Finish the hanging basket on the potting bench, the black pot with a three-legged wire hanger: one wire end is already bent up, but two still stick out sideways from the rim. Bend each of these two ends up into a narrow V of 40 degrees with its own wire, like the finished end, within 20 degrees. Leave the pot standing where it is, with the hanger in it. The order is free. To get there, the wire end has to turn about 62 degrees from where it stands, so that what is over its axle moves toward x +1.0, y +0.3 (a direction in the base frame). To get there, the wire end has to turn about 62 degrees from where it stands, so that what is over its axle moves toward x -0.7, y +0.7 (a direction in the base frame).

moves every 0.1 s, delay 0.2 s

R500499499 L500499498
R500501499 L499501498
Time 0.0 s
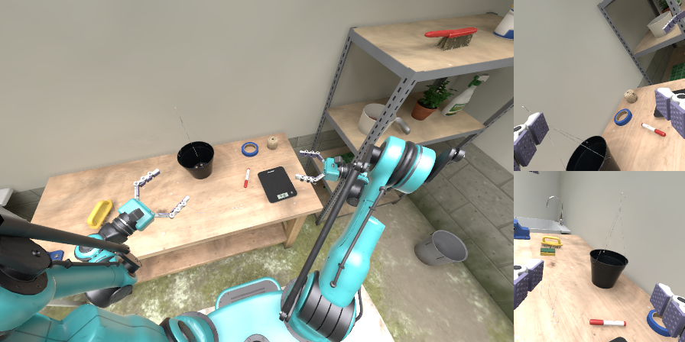C554 R544662381404507526527502596116e576581314 L433637342556507583574541447116e433554253

R500507499e499512504 L499507498e497510505
R500516498e499521504 L499516499e497520505
R500526498e499530504 L500526499e496529506
R500533499e500537506 L500534499e492535510
R500536499e501539507 L500536498e490537512
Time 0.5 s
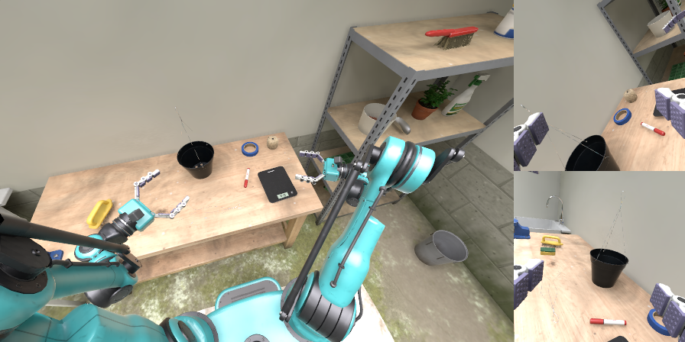C554 R544662381404507526527502596116e576581314 L433637342556507583574541447116e433554253

R500535499e500538506 L499535499e492536510
R499532499e499535505 L499532498e494534508
R500528498e499532504 L500529498e497531505
R500527498e499531504 L500528498e497530505
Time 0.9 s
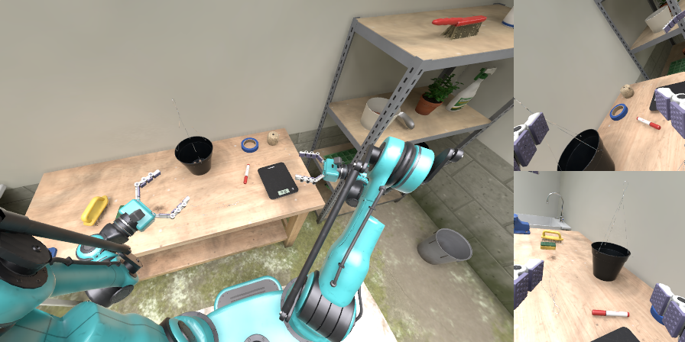C554 R544663381404507526527502596116e576582315 L433638342556507583574541447116e431554255

R500525498e498530503 L500525499e499529504
R500520499e497526500 L499520499e505526497
R500512499 Le505518497
L500505498
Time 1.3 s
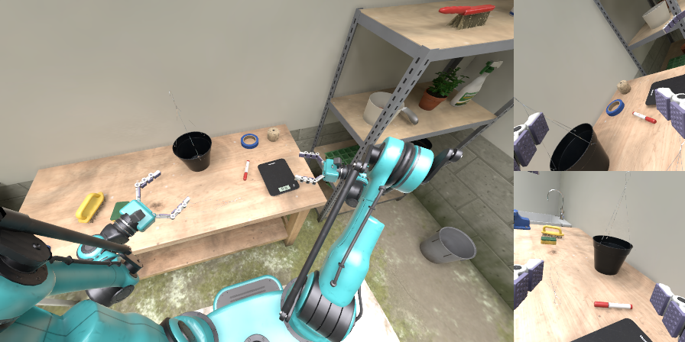C554 R544664381404507526527502596116e576583315 L433639342556507583574541447116e431555255

hold
hold
hold
hold
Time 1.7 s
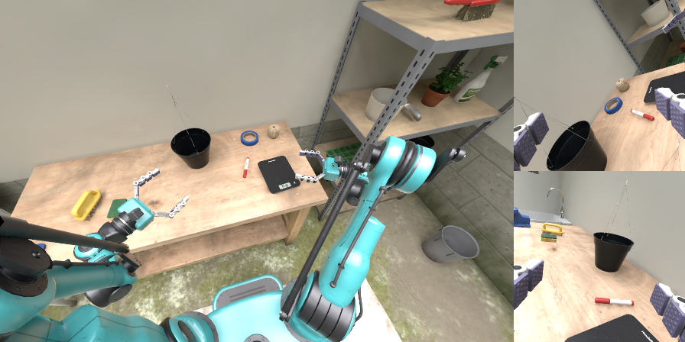C554 R544661381404507526527502596116e575581314 L433636342556507583574541447116e433553253

hold
R489500504502497499500 L497494506498498499500
R477502510504495498500 L495489516495495498500
R460503519507491496500 L491481529490491497500
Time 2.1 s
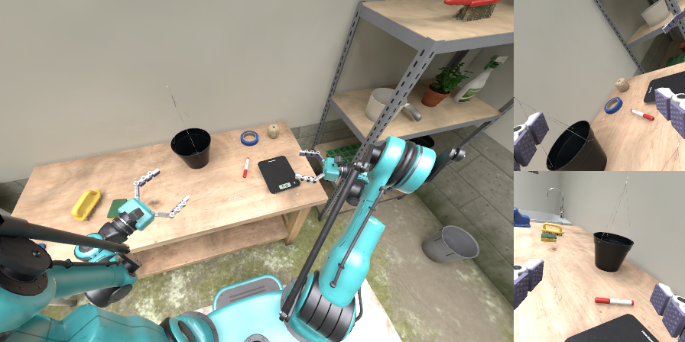C554 R544662381404507526527502596116e575581314 L433637342556507583574541447116e433554253

R448505524509488495500 L489476539487488496500
R440505528511486494500 L487472545485486496500
R436506529511485493500 L487470548485485495500
R435506530512485493500 L486469549485484495500
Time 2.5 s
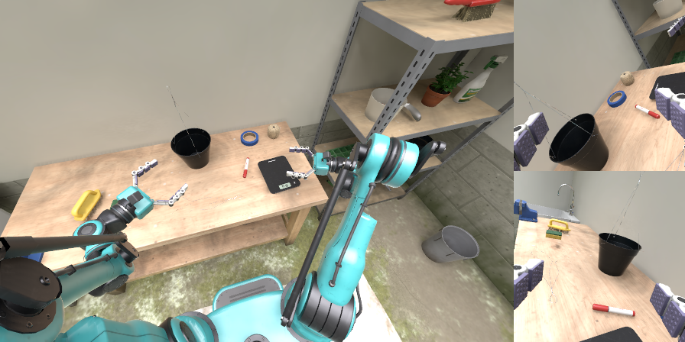C554 R532663387402509517517494598116e570582318 L430632351549514586579533449116e441551247

R434506530511486493500 L486469549485484495500
R434506529512486493500 L486469549485484496500
R434506529511486493500 L487469550485484496500
R434507528511486494500 L487469551485484495500
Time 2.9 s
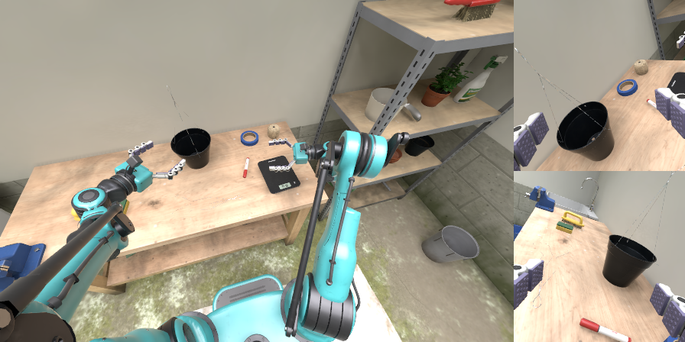C554 R513665397401515503500482598116e559585325 L427623366537528589588521457116e450549238

R434507528511486494500 L487470551485484495500
R434508528511486494500 L486471552485484495500
R433508527511486494460 L486472553485484495460
R433508526511487494460 L487473554485484496460
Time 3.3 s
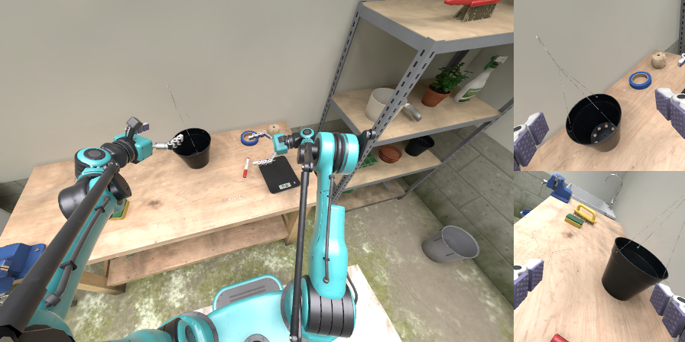C554 R493667406403522489483471594116e548590331 L423614382524542588595511469116e452549236

R433509525511487494460 L487475556485484496460
R433510523511488494500 L487477557485485496460
R433511521510488494460 L488481557486485496464
R437511517509490495500 L489486554488487496500
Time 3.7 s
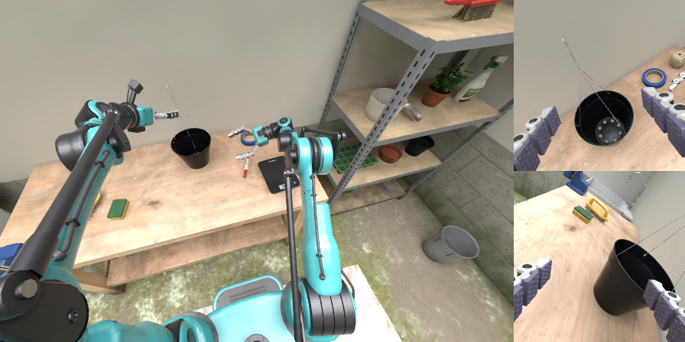C554 R472670415407531478467463587093e537599336 L419607399512556582599502484083e449550245

R443511512507492496500 L491493549490489497500
R454510505506494498500 L494499539493492498500
R466508500 L497504529496495499500
R479505498 L499504516
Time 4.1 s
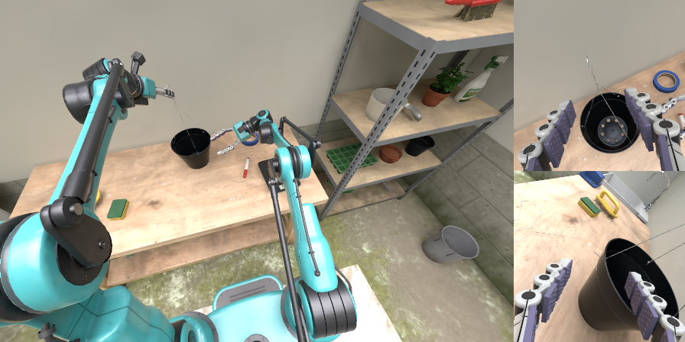C554 R453674420412538470455458579065e527611339 L416603416504566575600497498061e445554261

R490502498501500500500 L500502507
hold
hold
hold
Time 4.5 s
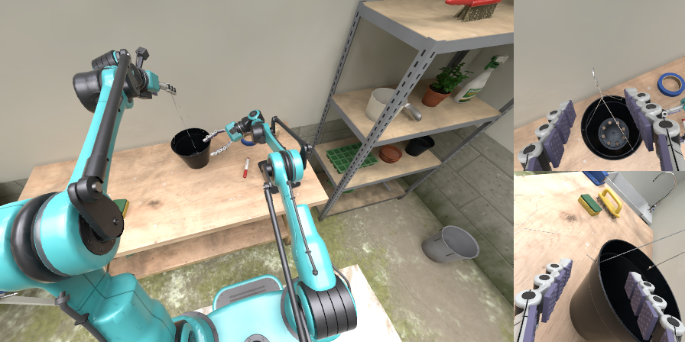C554 R446676420413539469453456576065e522616340 L415604422502568573600496501061e444557270

R500499499
hold
R500498498 L500498498
L500497497
hold
R501498498
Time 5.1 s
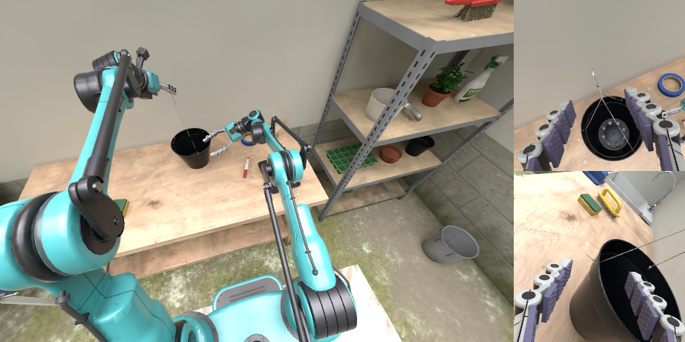C554 R446676421413539469453456576065e522617340 L415604422502568573600496501061e443558270

hold
L501499499
hold
R498500498 L501501501
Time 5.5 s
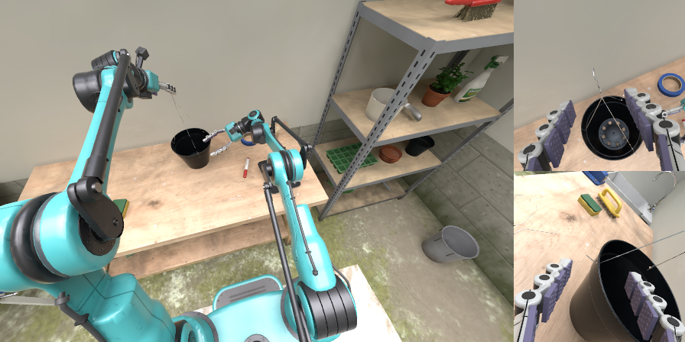C554 R446676420413539469453456576065e522616340 L415604422502568573600496501061e443557270

R487504495499498498500 L501509510500501499500
R474509491498496496500 L501519521500501499480
R465513487498496496500 L501526529
R463515486499496497500 L500529532501501499465
R470513487 L501524526
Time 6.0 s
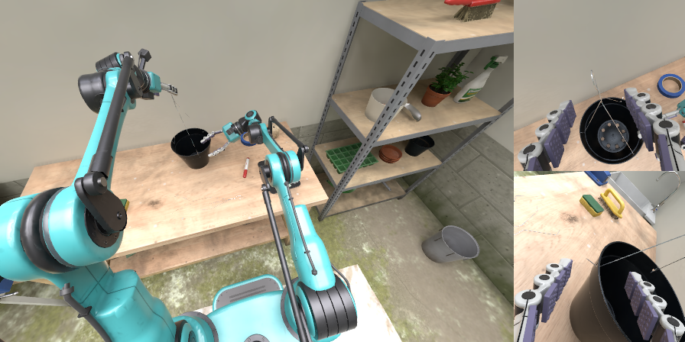C554 R440678419415541466450458576065e519620340 L415608427503568573600495500051e442560275

R478509488500499499500 L502517518
R488505492 L502510510
hold
hold
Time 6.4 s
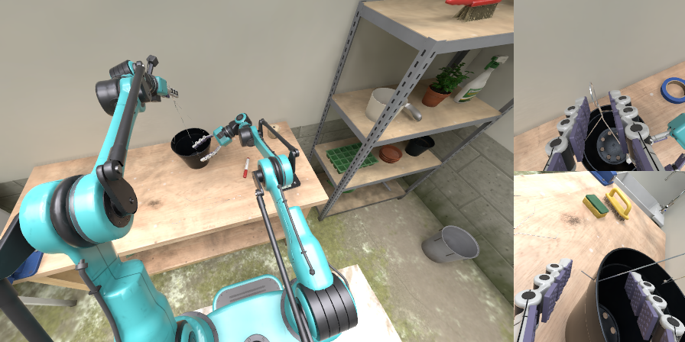C554 R433682416417542464448460575065e515622339 L416615434504568574600495499026e441564280

L500499499500500500475
hold
hold
hold
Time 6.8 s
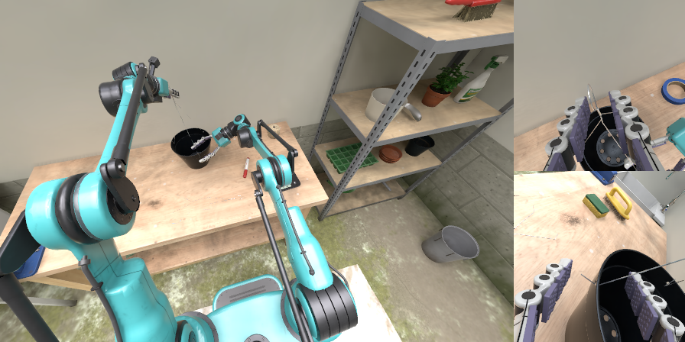C554 R432682415417542465448460575065e514622339 L416616435504567574600495499026e441565282

hold
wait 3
R502498498500501501481
R503497497500503501474
R503497498497504499500
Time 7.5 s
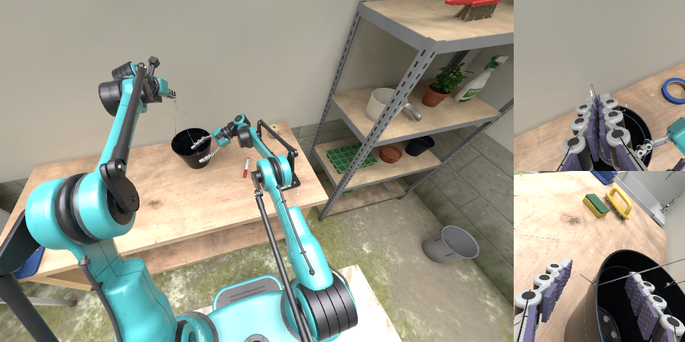C554 R432682415417542465448460575065e514622339 L416616435504568574600495499001e441565282

R503496498495504498471
R502496499492504497500
R501495500491505497492
R500495500491505496500
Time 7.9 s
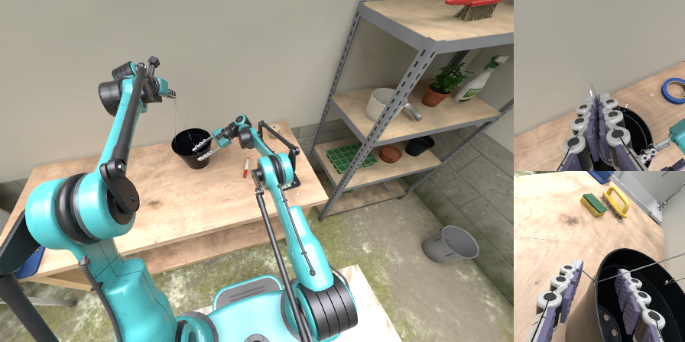C554 R432682415416542466450462578037e515619339 L416616435504568574600495499001e441565282

R500495500491505496497
R500495500491505496500
R500495500491505496496
R500496501490505496497
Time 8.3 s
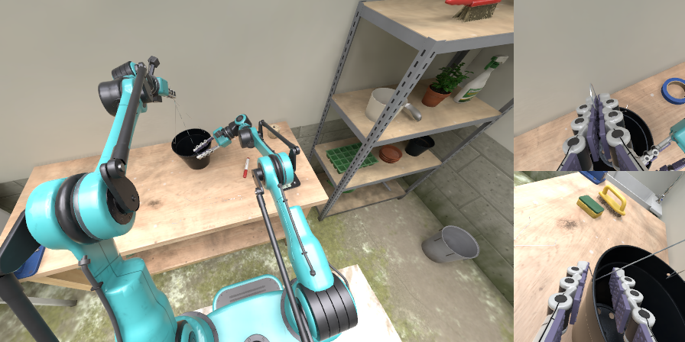C554 R432681415416542467453471583027e515619339 L416616435504568574600495499001e441565282

R500496501490505496493
R500496501490505497500
R500497501491505497495
R500497501491505497500
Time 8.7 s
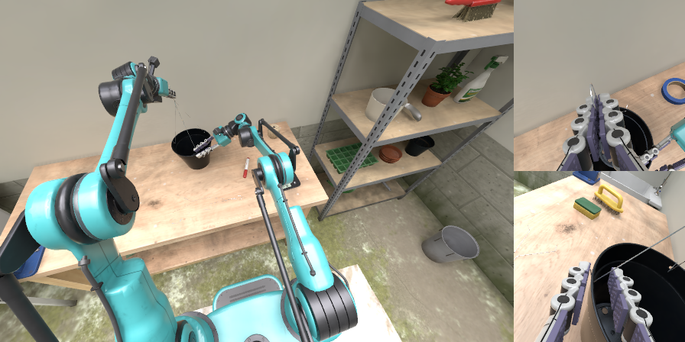C554 R432680416416542467456482588023e515619339 L416616435504567574600495499001e441565282

R499497501491504497522
R500497500494503497500
hold
hold
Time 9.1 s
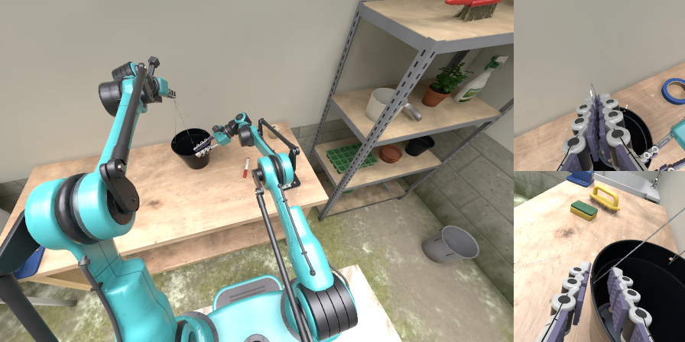C554 R432679416415542467460493592031e515620339 L416616435504567574600495499001e441565282

hold
R500499499
hold
hold
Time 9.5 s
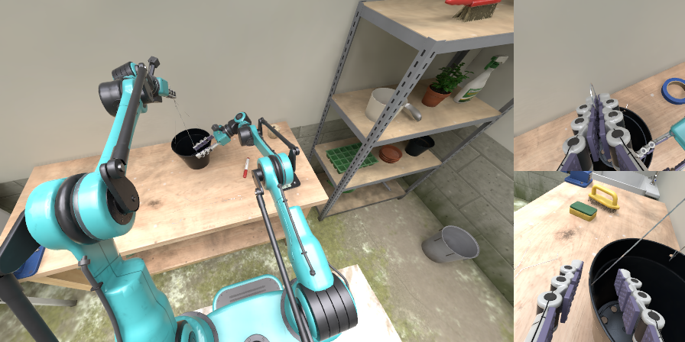C554 R432679416416542467462496592040e515620339 L416616435504567574600495499001e441565282

hold
R508495501
R515491505
R525485510499503500500
